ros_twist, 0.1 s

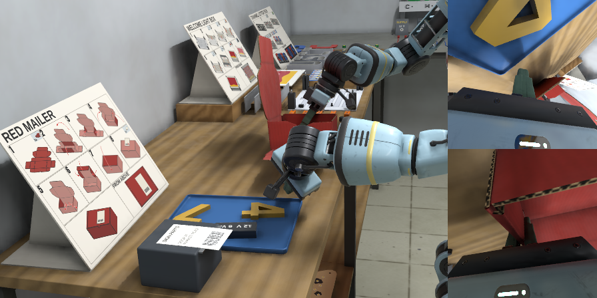R 488 -109 41, 51 21 -83, -8 98 20, 9. L 435 325 32, 30 -67 -68, 66 -37 65, 0. Base. Camera 165 1534 541, 31 -90 -31, -95 -31 -6

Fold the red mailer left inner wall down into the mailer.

right_twist: {linear: {x: 0.000, y: 0.000, z: 0.000}, angular: {x: 0.00, y: 0.00, z: 0.00}}
right_gripper: {position: 0.000}
left_twist: {linear: {x: 0.007, y: -0.183, z: 0.030}, angular: {x: -0.01, y: -0.07, z: -0.09}}
left_gripper: {position: 0.015}
cmd_vel: {linear: {x: 0.000, y: 0.000}, angular: {z: 0.00}}
